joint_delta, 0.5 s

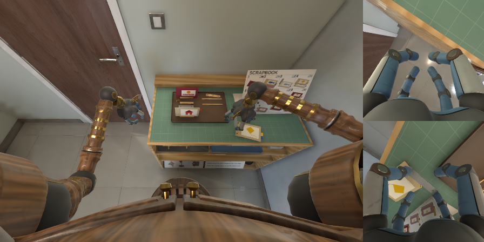R joints 75 71 -110 116 63 -81 55, 538 -365 72, 1 -1 -100, 99 -14 1, 88, tips 0 -53 179, 50 0 178, 0 55 179, -50 0 178. L joints 74 26 -78 107 39 -99 90, 612 280 34, 14 -25 -96, -29 -94 20, 40, tips 0 30 179, 30 0 179, 0 -29 179, -30 0 179. Torso joints 442. Base. Camera 102 -3 849, 50 -1 -87, -3 -100 0

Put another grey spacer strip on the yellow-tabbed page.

R558491479503482507551485t500504499i500500500m500494499r500500500 L498501501500501500501501i500500500m500500500r499500500 T499 B500500500
